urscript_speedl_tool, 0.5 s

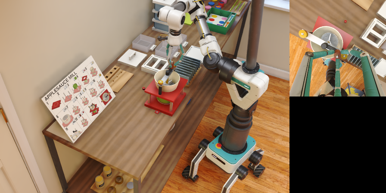R 162 1096 1430, -2 100 -1, 49 2 87, 25, tips 0 -20 199, 17 9 199, -15 8 199. Base. Camera 2119, 0 69 73, 100 0 0

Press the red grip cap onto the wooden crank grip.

speedl(in_tool([0.000, -0.002, -0.011, 0.00, 0.00, 0.00]), a=5)
rq_move(210)
set_thumb([0.000, 0.000, 0.000])
set_index([0.002, 0.002, 0.000])
set_middle([-0.007, 0.004, 0.001])
set_base([0.000, 0.000, 0.000])
